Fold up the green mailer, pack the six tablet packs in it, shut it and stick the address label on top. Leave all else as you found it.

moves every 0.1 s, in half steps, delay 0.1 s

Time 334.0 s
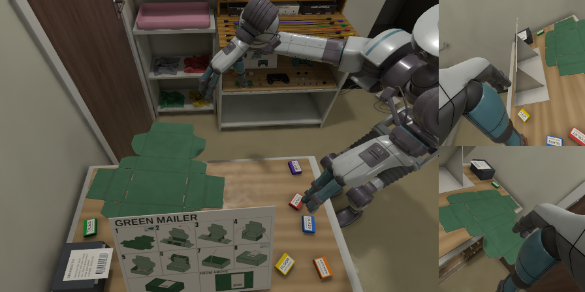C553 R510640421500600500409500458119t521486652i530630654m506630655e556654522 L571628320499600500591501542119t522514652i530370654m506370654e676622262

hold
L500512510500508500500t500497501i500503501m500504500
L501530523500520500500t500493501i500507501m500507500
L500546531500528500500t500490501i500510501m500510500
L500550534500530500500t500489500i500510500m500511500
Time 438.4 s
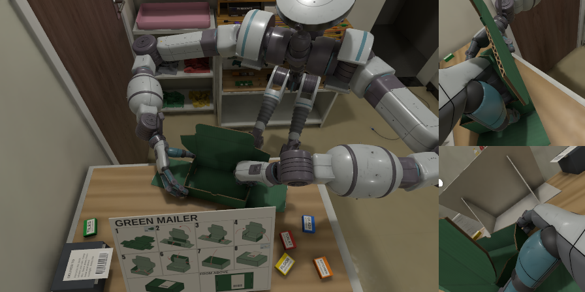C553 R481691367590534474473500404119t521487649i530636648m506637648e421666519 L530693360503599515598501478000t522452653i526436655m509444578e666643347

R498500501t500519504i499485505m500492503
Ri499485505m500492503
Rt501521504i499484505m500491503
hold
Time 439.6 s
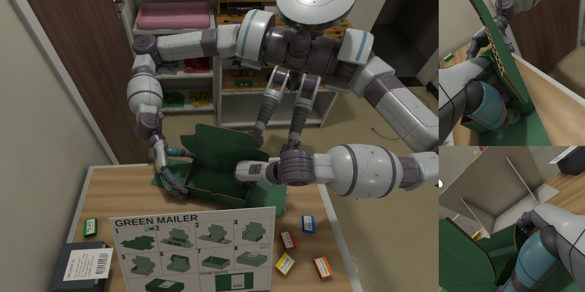C553 R480691367590534474472500404119t522487650i529635650m506636651e421666519 L530692360503599514597501478000t522453653i526435655m509444578e666643347

Rt499510502i499491503m500492502 Lt500501500i500500499
Rt499509502i499491503m500492502 Li500499500
Rt499508502i499492503m500493502 Lt500504500i499496500
Rt499508501 Lt500508500i498490500m500501506
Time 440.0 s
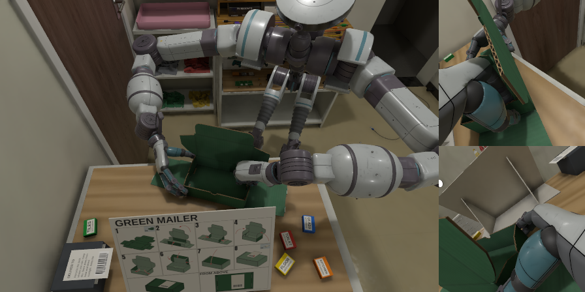C553 R480691367590534474472500404119t522486650i529636650m506636651e421666519 L530693360503599514597501478000t522455653i526433655m509444578e666643347

Rt499508501i500493502m500494501 Lt500511500i498487500m500501507
Rt500507501i500494502m500495501 Lt500511500i498487500
Rt499506501 Li499491500m500503506
Rt499507501 Lt499503500m500502505
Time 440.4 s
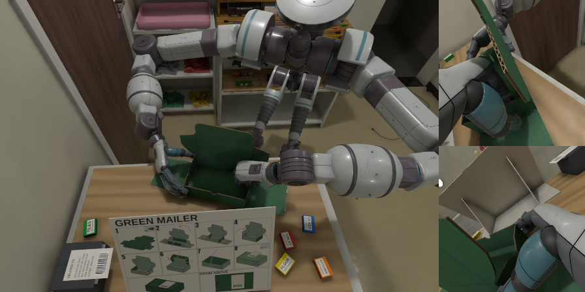C553 R480691367590534474473500404119t522486650i530636649m506636651e421666519 L530693360503599514597501478014t522467653i523419655m509445585e666643347

Ri499493502m500494501 Lm500501504
Rt500509502i499491503m500492502 Lm500499503
L500484497t500499500i500501500
Rt500510502 L499446493499500506500m500499502
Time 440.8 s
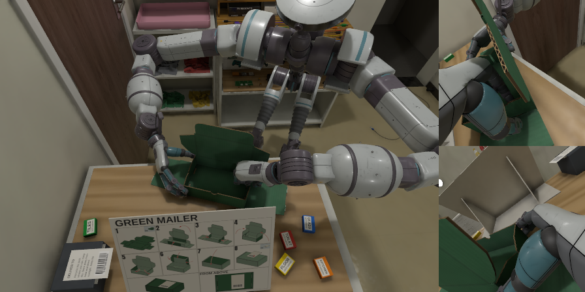C553 R480691367590534474473500404119t522486650i530636650m506636651e421666519 L530692360503599514597501478017t521468653i523416655m509447591e666643347

L503408487498500510500m500499502e514470504
Rt499510502e499492498 L511394485496502511500e521462506
Ri499493503m500493502 L531406477496502511500e537466514
L560436466498502510500
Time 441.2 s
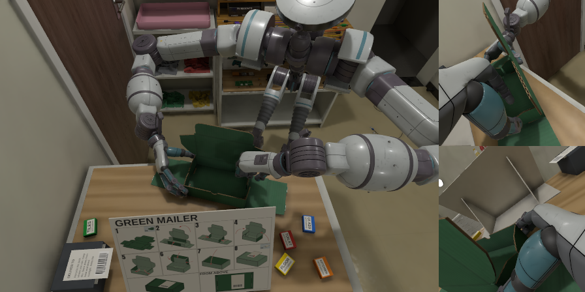C553 R480691367590534474473500404119t522486650i529636650m506636651e421665519 L532673357496599512597507477016t521468653i523416655m509446593e671637348

Rt500508502 L585466456498500510500
Rt500507502i499494502m500495501 L600490451498500510500
Rt500505501i500495501 L603500452498502510500e598520544
Rt500505501i500496501m500497501 L602506455498502510500e593520547
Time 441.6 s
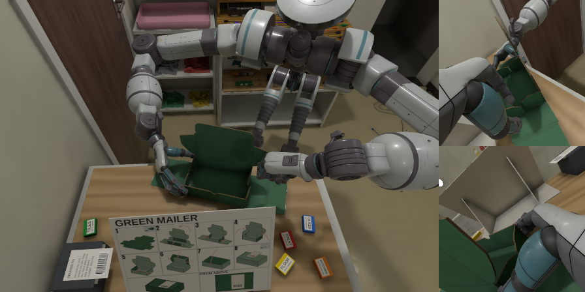C553 R480691367590534474473500404119t521485650i530636650m506636652e421665519 L550669347488599510596514476016t521468653i523416655m509446593e689640355

Rt500504501 L595520461498502510500e583520548
Rt500505501i499495502 L582548471498502510500
L565578485499502508500
L547598497499500508500
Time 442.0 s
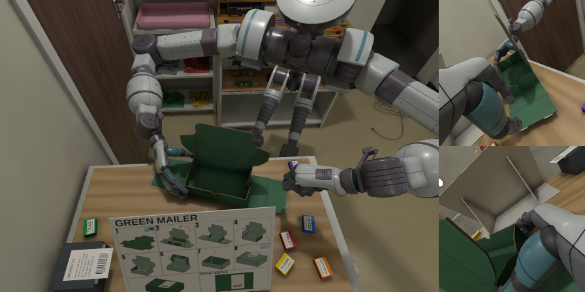C553 R480691367590534475473500404119t522485650i530636650m506636652e421665519 L566677341481598508595520474016t521468653i523416655m509446593e705646365

Rt500504501 L529590504498500507500
L514554504e522514518
L504516502
hold
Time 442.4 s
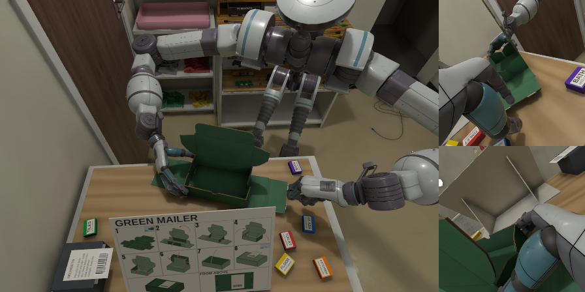C553 R480691367590534474473500404119t522484650i530636650m506636652e421665519 L570689342478597507594523474016t521468653i523416655m509446593e710650369

L500500500500500500500
hold
Rt500504501i499496501m500497500
Rt500502500i500498500m500499500 L498508504498500494500
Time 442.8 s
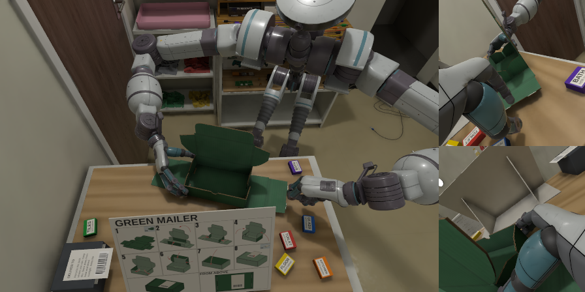C553 R480691367590534475473500404119t522484650i530636650m506636652e421665519 L570689342478597507594523474016t521468653i523416655m509446593e710650369

Rt500499500i500501500m500501500 L499520508495498488500
Ri500501500 L500528513494496484500
Rt500499500i500501500m500501500 L500530513496496483500
Rt500501499i500500499m500501499 L500520510498498488500
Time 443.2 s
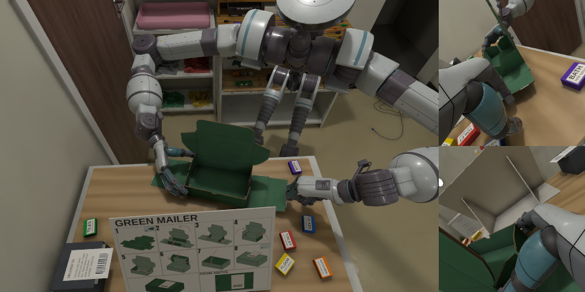C553 R480691367591534475473500404119t521481649i530638649m506638651e421665519 L571694344487599504596513476016t521468653i523417655m509446593e708649368

Rm500500499
Rt501502500 Li499499500
hold
Rt500498499i499500500m499498500
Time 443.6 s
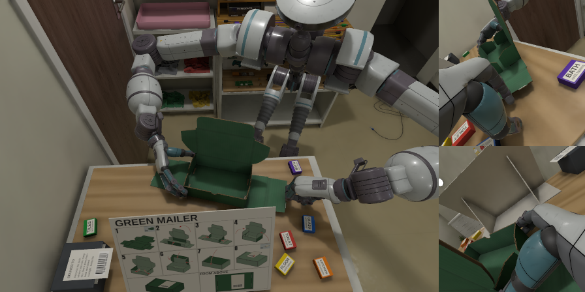C553 R480691367591534475473500404119t521481648i530639648m506639650e421665519 L571695344489599504596512476016t521468653i523417655m509446593e708649368

Rt500501501i500498501m499497501
Rt500505502i500496502m500496501
Rt500511503i500494502m500495501 L501498502
Rt501510503i500496502m500497501 L503498503
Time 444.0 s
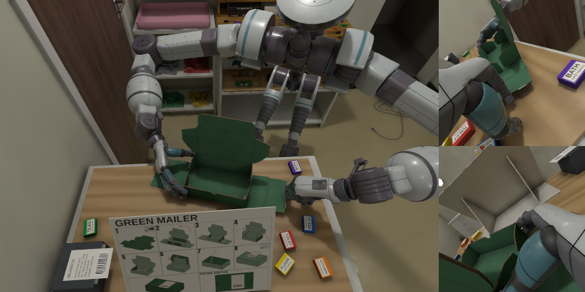C553 R480691367591534475473500404119t521481648i530638649m506638650e421665519 L571695344489599504596512476016t521468653i523417655m509446593e708649368

Rt501506502m500497501
Ri500497501m500497501
Rt500503501
Rt500502501i500498501
Rt500499500i500501500m500498500 L497498500500500503500
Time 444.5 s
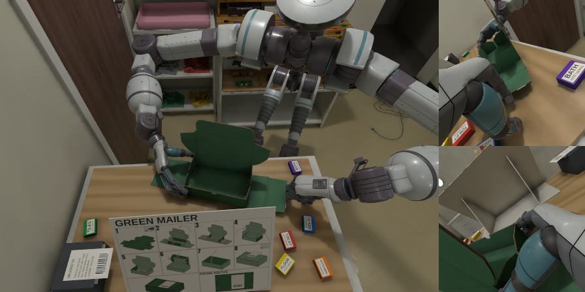C553 R480691367591534475473500404119t521483649i530637649m506637651e421665519 L571694345489599504596512476016t521468653i523417655m509446593e708649368

Rm500499500 L491494502503500510500
Rt500499499 L485490504505498519500
L484488506506498523500
L481490505505500525500i499496501
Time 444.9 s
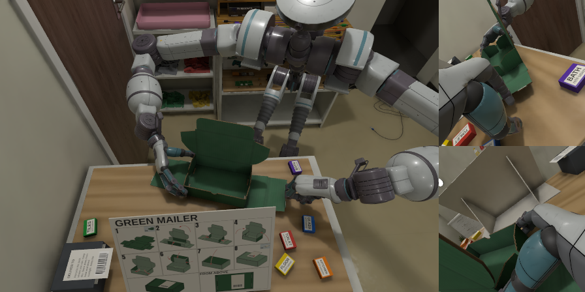C553 R480691367591534475473500404119t521480648i530639649m506638651e421665519 L569693345481598506595520477014t521468653i523421654m509446593e710651370

L474496506505500525500i499494501e509514508
Rt501503502 L468500508506500526500i499493501
Rt501505502i500496501 L464502509508500525500i499491502
L466504510506500523500i498488502
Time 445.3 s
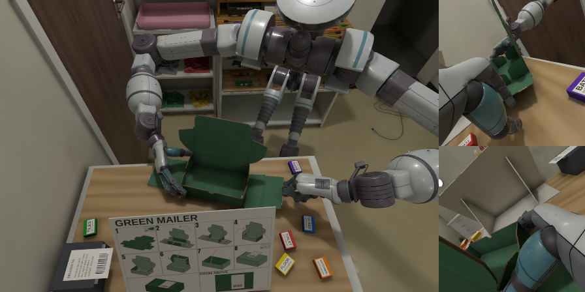C553 R480691368590534475473500404119t520478647i530641647m506637651e421665519 L563691347463592510590539478012t521468653i524425653m509446593e712655371

Rt501505502i500496502m500498501 L477506506i498485503
Rt501506502i500495502 Li497480504
Rt501508503i500494503m500497501 Li497477504
Rt502507502m500498500 Li496475504
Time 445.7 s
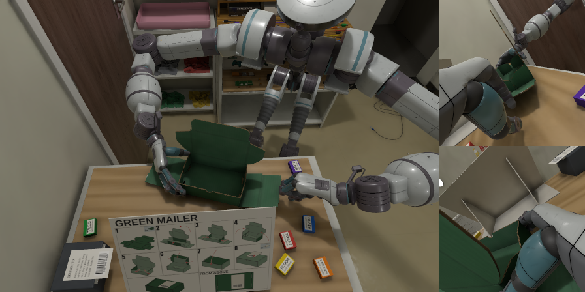C553 R479691368591534475473500404119t520479647i529641647m506636651e421665519 L561690347457589511587545479010t521467653i524428652m509446593e712657372

L488508505i496473504
Rt502506502m499499500 L499504506501498502500i496471504
L511496507502496509500i496469504
L511490507503496513500i496470502
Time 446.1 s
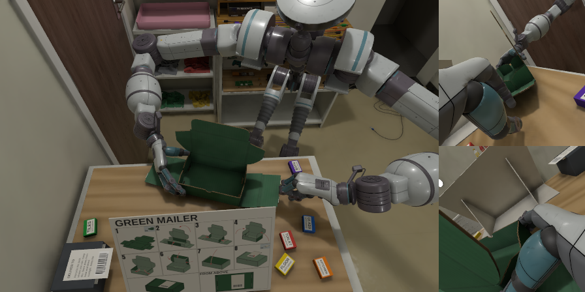C553 R479691368591534475473500404119t521480647i529641647m506636651e421665519 L562690347455589511586546480014t521467653i523420654m509446593e714657374

L498484507504500515500t500499500
L484480506504500517500t500501500i499493499
Ri501496501m500499500 L474476506505500519500t500502500i500495499
Rt500503501i501497501 L461478509503500516500t501494498i502497499m500500498e484514487
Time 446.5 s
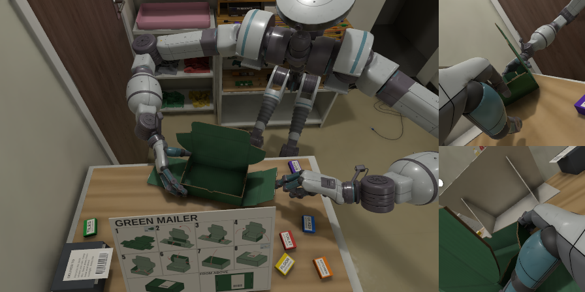C553 R480692367591534475473500404119t522481648i530639648m505635651e421665519 L561686348445582513580557482027t521467653i520395656m509446593e715660375

Rt499502501 L451484512503500510500t501485496i502510500m500501496e474508478
Ri500497501 L443492513t502481495i503518500
L445500512t502480493i503525497m500500496
Ri500497501 L459502507498500501500t502487496i503523495m500500496
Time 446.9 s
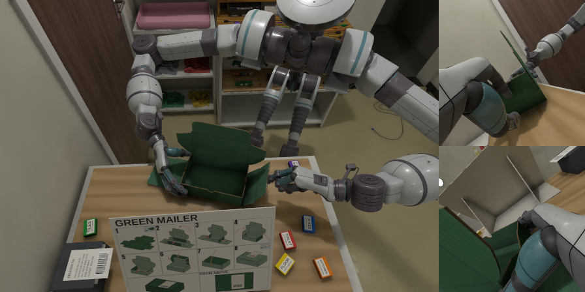C553 R480691367591534475473500404119t521481648i530639648m506636651e421665519 L551683351440579515577562483004t523452649i523408655m509447589e709662370

Rt501501500i500498501 L481502505t498522505i499500500m500499504
L497500503
Rt501502501 Li497488503m500500503
Rt500502501i500496501 Li498493502m500500502
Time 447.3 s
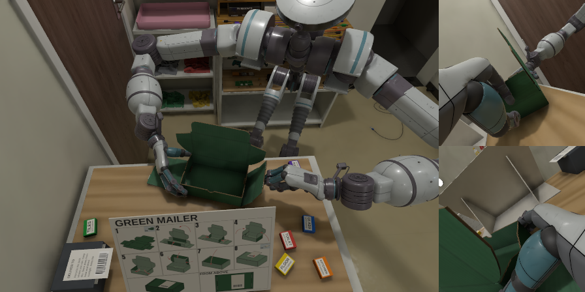C553 R480691367591534475473500404119t521482648i530639648m506636651e421665519 L547683352439578514576562483016t522466652i523415654m509446592e707663369

Rt500504502i500496502 Lt500503501
hold
Rt500503501i500498501
Rt500501500i500498500m500499500 Li499500499
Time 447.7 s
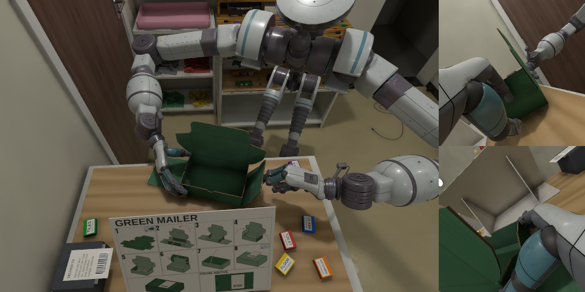C553 R480691367591534475473500404119t521480648i530639648m506636651e421665519 L547683352439578514576562483023t521472653i522410656m509446593e707663369

R500500500t500500499i500499500m500501500 Li500501499
Rt500499499i500500499m500501499 Li500501499
Ri500501499m500501499 Li500501500
Rt500498499i500501499m500501499
Rt500498499i500502499m500502499
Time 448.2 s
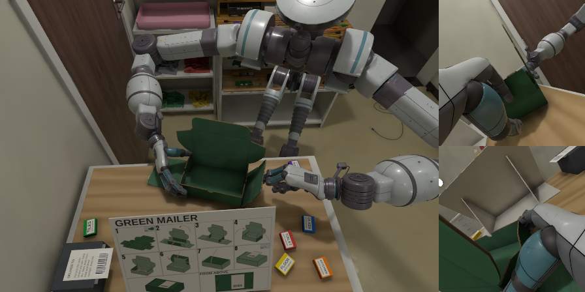C553 R480691367591534475473500404119t520479647i530641646m506638650e421665519 L547683352439578514576562483022t521472653i522412655m509446593e707663369

Rt501498499m500502499 Li499501500
Rm500501499
Li500501499
hold
